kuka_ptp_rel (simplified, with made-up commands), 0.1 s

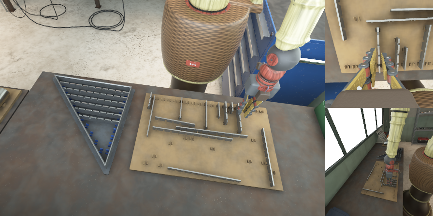R joints -37 16 52 102 -2 11 31, 356 242 81, 0 -1 -100, 14 -99 1, 12. Torso joints 388. Camera 856 15 714, -55 -11 -83, -26 97 4

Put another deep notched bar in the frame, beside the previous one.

PTP_REL {A1 -0.01, A2 0.04, A3 0.06, A4 -0.05, A5 0.01, A6 -0.04, A7 0.00}
